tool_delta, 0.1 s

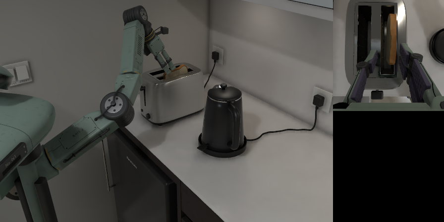R -22 538 1365, 41 88 25, 53 0 -85, 42. Camera 1685, -2 48 88, 100 3 0

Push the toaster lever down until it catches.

R477490475500521500500
